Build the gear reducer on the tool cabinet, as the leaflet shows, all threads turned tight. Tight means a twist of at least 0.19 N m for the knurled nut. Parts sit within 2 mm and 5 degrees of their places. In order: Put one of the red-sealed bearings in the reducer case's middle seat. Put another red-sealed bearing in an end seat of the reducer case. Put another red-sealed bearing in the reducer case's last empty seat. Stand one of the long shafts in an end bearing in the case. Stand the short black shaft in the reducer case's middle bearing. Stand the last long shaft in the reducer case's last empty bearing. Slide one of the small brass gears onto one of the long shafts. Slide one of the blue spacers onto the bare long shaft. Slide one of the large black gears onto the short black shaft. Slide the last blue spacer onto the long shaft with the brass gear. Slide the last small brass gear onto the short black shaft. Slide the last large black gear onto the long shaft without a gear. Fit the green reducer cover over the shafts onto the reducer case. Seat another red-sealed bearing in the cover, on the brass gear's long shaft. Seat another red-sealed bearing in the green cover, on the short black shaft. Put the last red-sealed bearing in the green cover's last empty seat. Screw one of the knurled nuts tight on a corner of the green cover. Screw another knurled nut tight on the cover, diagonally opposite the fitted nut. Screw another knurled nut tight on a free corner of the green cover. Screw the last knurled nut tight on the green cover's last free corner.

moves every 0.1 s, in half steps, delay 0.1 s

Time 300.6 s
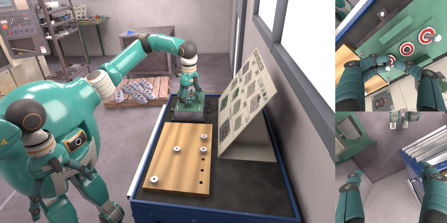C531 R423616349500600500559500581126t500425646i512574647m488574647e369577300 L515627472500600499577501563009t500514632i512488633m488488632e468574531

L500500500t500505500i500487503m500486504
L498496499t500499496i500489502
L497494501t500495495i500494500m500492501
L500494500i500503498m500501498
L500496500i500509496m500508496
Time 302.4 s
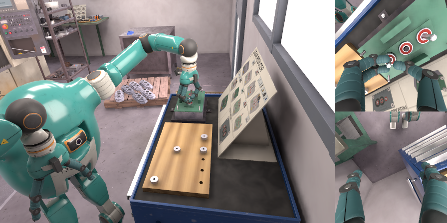C531 R423616349500600500559500581126t500425646i512574647m488574647e369577300 L515625472499600500577501563004t500511628i512490630m488491630e469574531

L501510503t500501501i500500501m500500501
L501514503t500500501i500499501m500499501
L500516500m500498501
L500514500t500500501m500498501
L500514500
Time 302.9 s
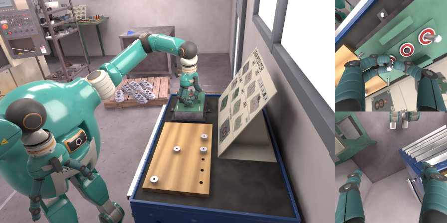C531 R423616349501600500559500581126t500425646i512574647m488574647e369577300 L515627472500600500577501563003t500511629i512491630m488492629e469574531

L501518503
L501524503t500500501m500497503
L501526503i500499502m500497503
Lt500501502i500497503
Lt500499500i500499501m500499501
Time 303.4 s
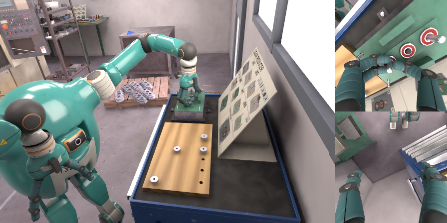C531 R423616349501600500559500581126t500425646i512574647m488574647e369577300 L515628472500600499577500563002t500510628i512491629m488492629e468574531

Lt500497499i500501500m500501500
L501520503t500495498i500503499m500503499
L501516503t500495499i500504500m500504500
L501506503t500496499
L500500500t500497500i500502501
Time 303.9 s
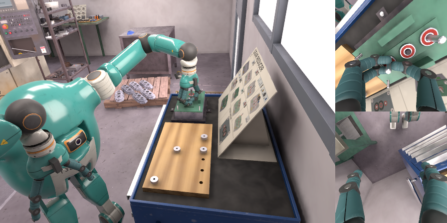C531 R423616349500600500559500581126t500425646i512574647m488574647e369577300 L515629472500600500577500563000t500507626i512493627m488494627e468574531

L500500500t500501501i500499502m500498502
Lt500505503i500495503m500494503
Lt500506503i500494503m500493503
Lt500506503i500494503m500493503
Lt500506503i500494503m500493503
